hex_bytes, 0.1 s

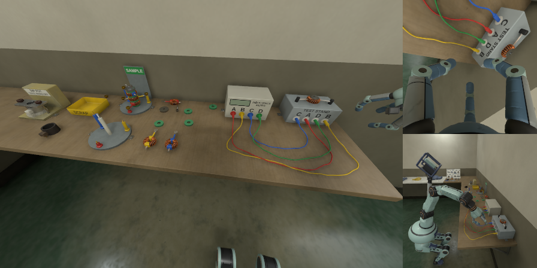R 601 283 385, 8 85 52, 12 -52 84, 60, tips 0 -38 147, 33 19 147, -33 19 147. Base. Camera 1279, 0 70 71, 100 0 0

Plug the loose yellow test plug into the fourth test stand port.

7FB7B67B5800800800947800800800800800800800800800800800800
